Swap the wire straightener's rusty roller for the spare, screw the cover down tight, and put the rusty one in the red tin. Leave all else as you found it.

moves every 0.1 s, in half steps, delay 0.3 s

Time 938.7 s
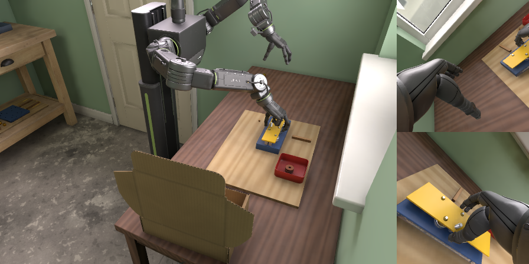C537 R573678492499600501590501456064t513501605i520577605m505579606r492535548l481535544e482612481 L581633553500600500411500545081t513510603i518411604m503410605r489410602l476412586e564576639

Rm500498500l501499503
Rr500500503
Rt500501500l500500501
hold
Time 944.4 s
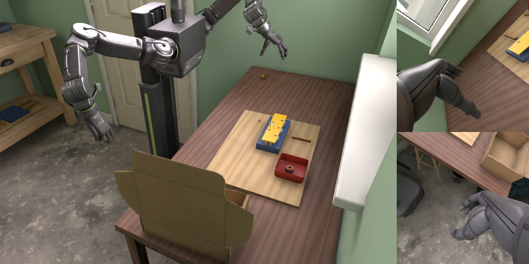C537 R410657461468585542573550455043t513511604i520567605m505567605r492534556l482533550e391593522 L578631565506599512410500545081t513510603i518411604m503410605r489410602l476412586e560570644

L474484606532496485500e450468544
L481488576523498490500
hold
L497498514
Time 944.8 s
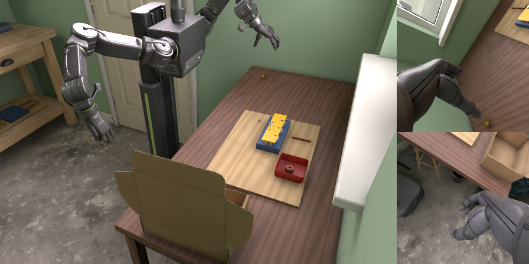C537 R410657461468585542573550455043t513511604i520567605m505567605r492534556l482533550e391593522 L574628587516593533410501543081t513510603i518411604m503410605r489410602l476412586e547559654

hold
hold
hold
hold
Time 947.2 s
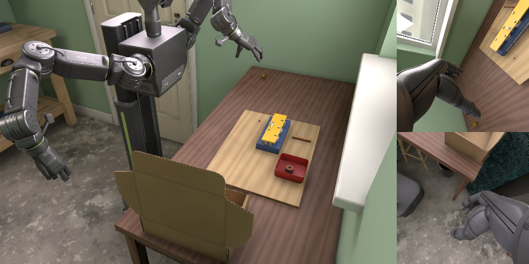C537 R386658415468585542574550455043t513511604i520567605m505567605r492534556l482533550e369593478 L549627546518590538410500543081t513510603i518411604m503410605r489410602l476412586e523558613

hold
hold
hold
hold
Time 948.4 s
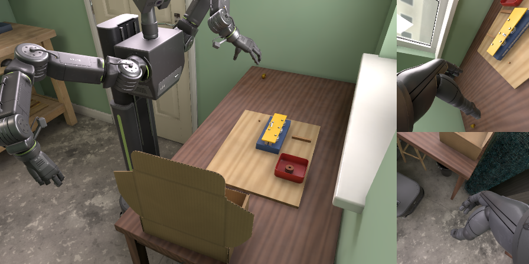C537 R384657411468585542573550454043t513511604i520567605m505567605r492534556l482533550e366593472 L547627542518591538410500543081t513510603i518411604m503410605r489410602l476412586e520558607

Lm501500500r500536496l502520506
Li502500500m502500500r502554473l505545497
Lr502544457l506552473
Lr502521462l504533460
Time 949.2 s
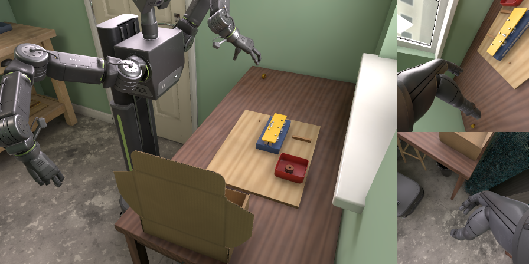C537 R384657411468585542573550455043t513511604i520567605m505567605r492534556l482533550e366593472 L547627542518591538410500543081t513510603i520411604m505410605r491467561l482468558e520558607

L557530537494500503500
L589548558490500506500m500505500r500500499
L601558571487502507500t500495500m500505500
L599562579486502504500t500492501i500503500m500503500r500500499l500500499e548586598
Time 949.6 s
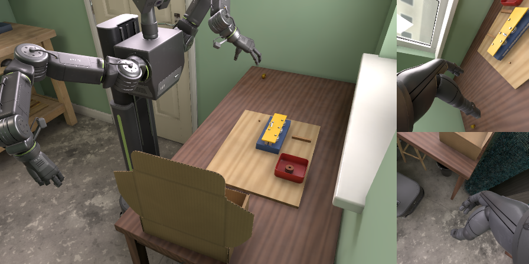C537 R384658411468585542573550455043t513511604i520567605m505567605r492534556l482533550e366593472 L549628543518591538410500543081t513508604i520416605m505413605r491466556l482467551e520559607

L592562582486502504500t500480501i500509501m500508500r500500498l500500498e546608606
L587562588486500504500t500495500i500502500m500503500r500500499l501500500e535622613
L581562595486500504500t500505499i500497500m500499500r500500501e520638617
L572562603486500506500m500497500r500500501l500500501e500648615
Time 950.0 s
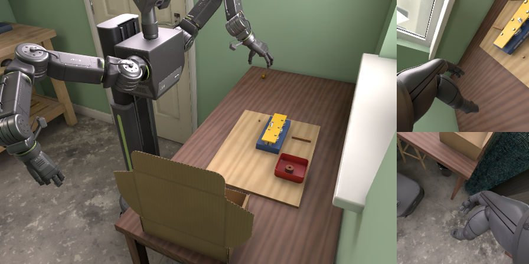C537 R384657411468585542573550454043t513511604i520567605m505567605r492534556l482533550e366593472 L565638554514594531410500544068t513500605i520421605m505418605r492466555l482467550e528570621

L564562610486500506500e481652610
L554560616487500507500e460644603
L545560621488500505500e444632590
L534556624488500505500
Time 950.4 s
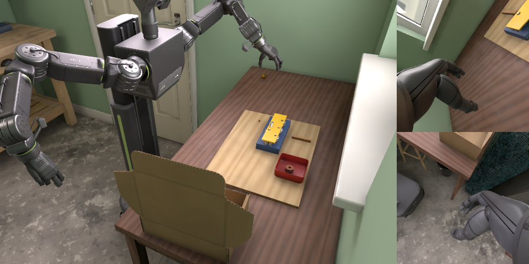C537 R384657411468585542573550455043t513511604i520567605m505567605r492534556l482533550e366593472 L579649570511597523410500544068t513501604i520420606m505419605r492467556l482467550e533592641

L523554627486500504500
L514552629486500506500
L505552629487502507500
L497548630488500505500
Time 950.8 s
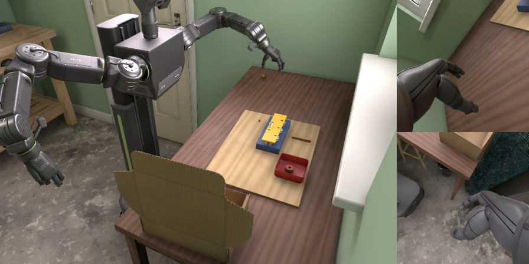C537 R384657411468585542573550454043t513511604i520567605m505567605r492534556l482533550e366593472 L587660593506599514410500544070t513502604i520420606m505419605r492467556l482467550e521620660

L489546629488500505500
L481544630488500505500
L475540629490500506500
L477530603493500505500e442540508
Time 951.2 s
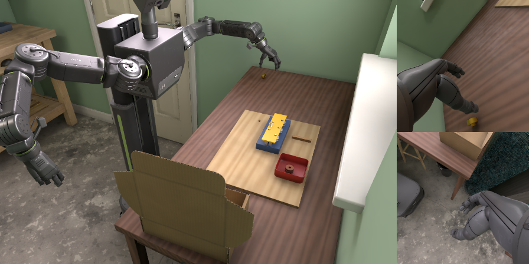C537 R384657411468585542573550454043t513511604i520567605m505567605r492534556l482533550e366593472 L588668613503600507411500545070t513502604i520420606m505419605r492467556l482467550e509629666

L485518560e467524503
hold
hold
hold
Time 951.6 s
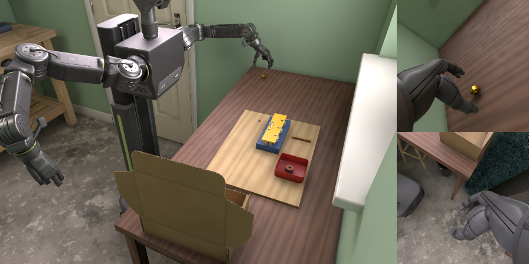C537 R384657411468585542573550454043t513511604i520567605m505567605r492534556l482533550e366593472 L584674633500600500411500545070t513502604i520420606m505419605r492467556l482467550e495638669

hold
hold
hold
L502500496
hold
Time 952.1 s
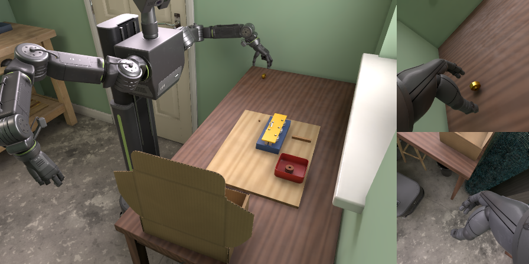C537 R384657411468585542573550454043t513511604i520567605m505567605r492534556l482533550e366593472 L583675634500600500411500545070t513502604i520420606m505419605r492467556l482467550e494639669

hold
hold
L500504500500502500500
L499524502500506500500
L499548502500512500500
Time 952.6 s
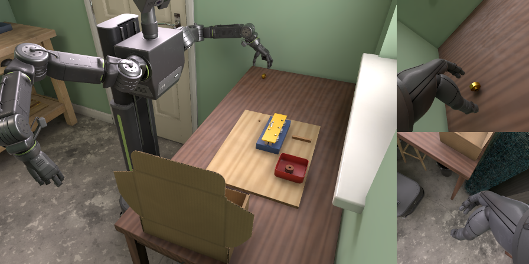C537 R384657411468585542573550454043t513511604i520567605m505567605r492534556l482533550e366593472 L584675634500600500411500545070t513502604i520420606m505419605r492467556l482467550e494639669

L496558503500512500500
L498554504
L499538502500504500500e498508499
L499524502
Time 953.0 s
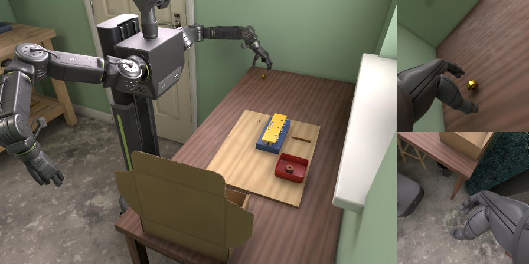C537 R384657411468585542573550454043t513511604i520567605m505567605r492534556l482533550e366593472 L583680634500600500413499549070t513502604i520420606m505419605r492467556l482467550e494639669

L495510502
L490504506
L485500508
L484496510
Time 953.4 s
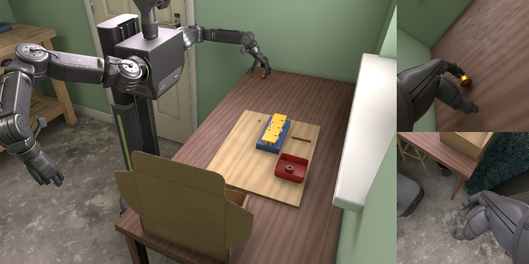C537 R384657411468585542573550454043t513511604i520567605m505567605r492534556l482533550e366593472 L583686634500600500414500551070t513502604i520420606m505419605r492467556l482467550e494640669

L484494510
L484494510
hold
hold
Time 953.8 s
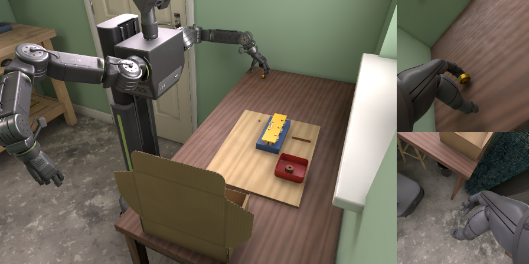C537 R384657411468585542573550454043t513511604i520567605m505567605r492534556l482533550e366593472 L581686636500600500414500551070t513502604i520419606m505419605r492467556l482467550e491641670

hold
hold
hold
hold
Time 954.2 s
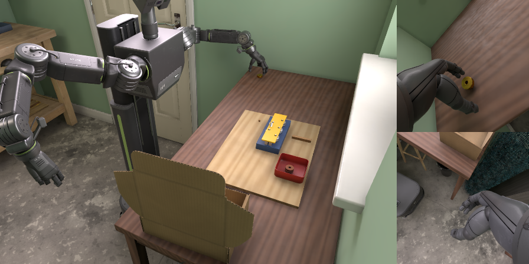C537 R384657411468585542573550454043t513511604i520567605m505567605r492534556l482533550e366593472 L579686637500600500414500551070t513502604i520419606m505419605r492467556l482467550e489642670

L511502492t500495500i500502500m500503500
L521506486t500490500i500508500m500509500
L524514483t500493500i500511500m500512500
L520520488t500494500i500509500m500505500
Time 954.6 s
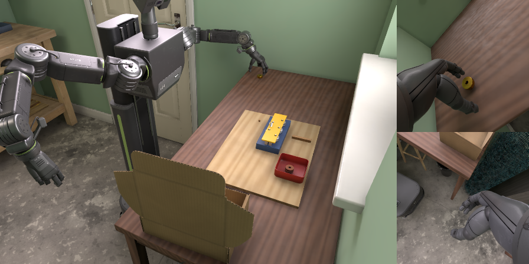C537 R384657411468585542573550454043t513511604i520567605m505567605r492534556l482533550e366593472 L579686637500600500414500551070t513502604i520420606m505419605r492467556l482467550e489642670

L511524492t500495500i500504500m500504500e511502497
L505520496i500500499
L501514498t500489499i500503499m500506499r500500498l501500499
L500508500t500497500i500502500m500502500r500499500l501500500
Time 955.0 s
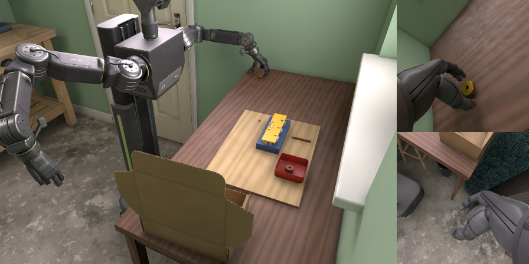C537 R384657411468585542573550454043t513511604i520567605m505567605r492534556l482533550e366593472 L583688634499600500414499551051t513493604i520430606m505429605r492467556l482467550e493640670

Lt500501500i500500501
L500502500m500498501r500500501
Li500499500m500499500
Lt500495501i500505500m500505500
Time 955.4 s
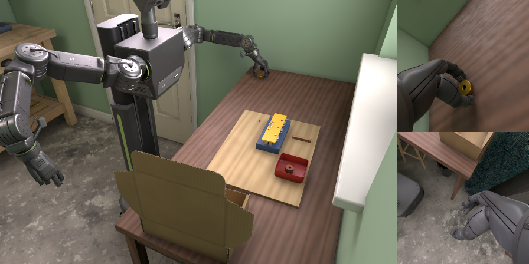C537 R384657411468585542573550454043t513511604i520567605m505567605r492534556l482533550e366593472 L583691634500600500414499551041t513486604i520432605m505433605r492466555l482467550e494640669

hold
Lt500495500i500505500m500505500
Lt500495500i500506500m500505500
Lt500495500i500506500m500505500
Lt500496500i500506500m500505500
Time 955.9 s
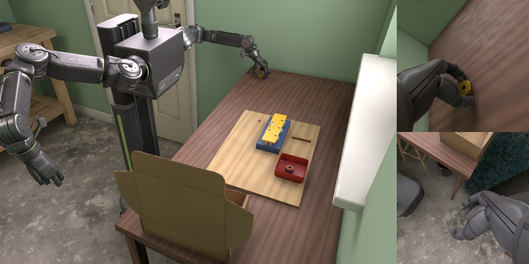C537 R384657411468585542573550454043t513511604i520567605m505567605r492534556l482533550e366593472 L583691634500600500414500551038t513486605i520435606m505436605r492466556l483467550e494640669

Lt500495500i500507500m500505500
Lt500495499i500503499m500502499
Lt501486496i499506498m500506498r500500498l500500498
Lt502477492i499510496m500509496
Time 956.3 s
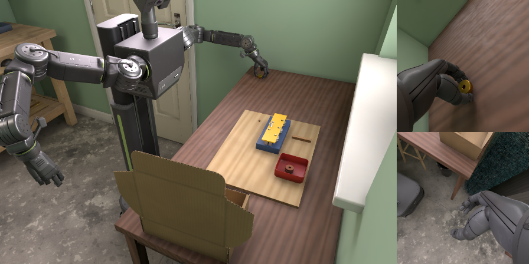C537 R384657411468585542573550454043t513511604i520567605m505567605r492534556l482533550e366593472 L583691634500600500414500551028t513481605i520441606m505441606r492466556l483467550e494640669

Lt502475491i498512496m500511495r500500497l500500498
Lt502476492i498513496m500512495l500500498
Lr500500498
Lr500500498l501500498
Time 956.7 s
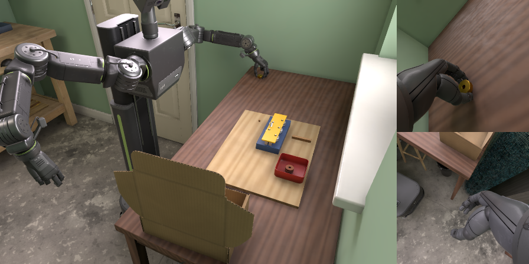C537 R384657411468585542573550454043t513511604i520567605m505567605r492534556l482533550e366593472 L583691634500600500414499551024t513479604i520442605m505442605r492466554l482467548e494640669

Lr500500498
hold
L500482500r500500498l500500498
L499452497
L496434473500498500500
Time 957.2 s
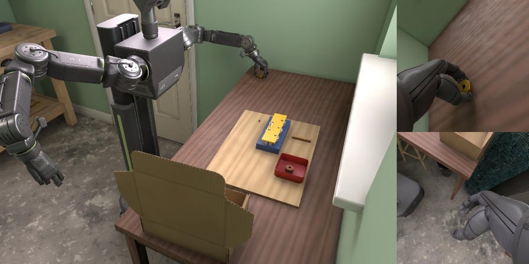C537 R384657411468585542573550454043t513511604i520567605m505567605r492534556l482533550e366593472 L583691634500600500414499551024t513479604i520442605m506442605r492467551l483467546e494640669

L493438431500492500500r500499498l500499499e513490500
L490452391500488500500e531484496
L489464370500486500500e548468494
L486472364498486499500e562452490
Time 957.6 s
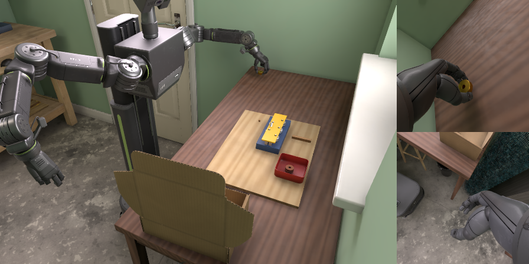C537 R384657411468585542573550454043t513511604i520567605m505567605r492534556l482533550e366593472 L582682630500600500413500550024t513479604i520442605m506442605r492467549l482466544e495639669

L486476364498486499500e577438482
L485478361498486499500r499499499l500499499
L485480361497486501500
L485482361497484501500
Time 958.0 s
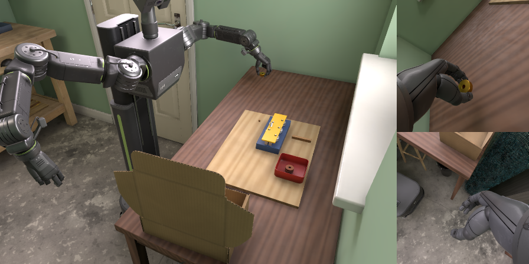C537 R384657411468585542573550454043t513511604i520567605m505567605r492534556l482533550e366593472 L580677607500600501409500542024t513479604i520442605m506442605r492466548l482466544e505632668

L485482361497484501500
L485484361500486500500
L485484361500486500500
L484484363498486499500
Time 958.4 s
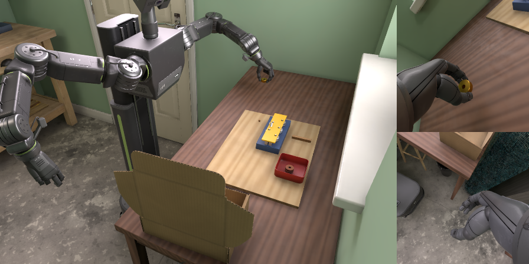C537 R384657411468585542573550454043t513511604i520567605m505567605r492534556l482533550e366593472 L578674586500600500406500535024t513479604i520442605m506442605r491465547l482465543e518623662

L484484363497486501500e587442365
L484486363497486501500e574444354
L486486364498486499500e561452349
L484488363498484499500e546456343
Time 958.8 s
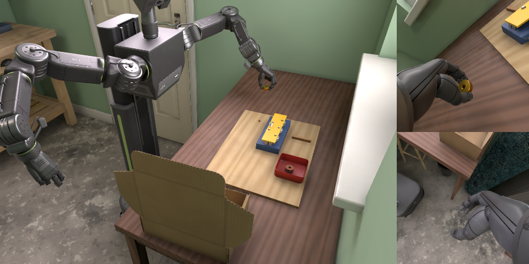C537 R384657411468585542573550454043t513511604i520567605m505567605r492534556l482533550e366593472 L576671561500600501404500527024t513479604i520442605m506442605r491465547l482465543e538612644

L484488363498486499500e528454339
L484490363500486500500e509444333
L486490364500486500500e494452334
L485492366498486499500e479462338
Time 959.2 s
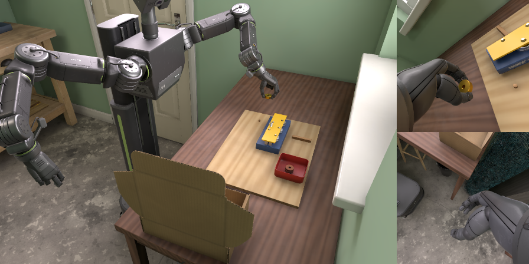C537 R384657411468585542573550454043t513511604i520567605m505567605r492534556l482533550e366593472 L573669534499600500401499516024t513479604i520442605m506442605r491465547l482465543e551601610

L485494366498486499500e470478346
L487496378498488499500e469498366
L488498399498490499500e473512393
L492500430498492499500
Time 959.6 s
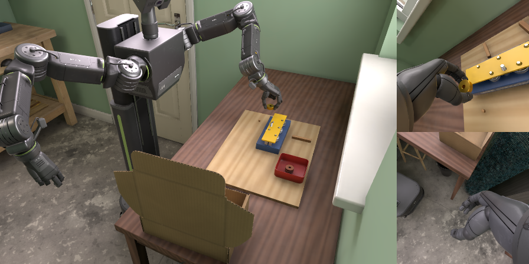C537 R384657411468585542573550455043t513511604i520567605m505567605r492534556l482533550e366593472 L571668513499600501400499509024t513479604i520442605m506442605r491465547l482465543e550595589

hold
hold
L501498503
hold
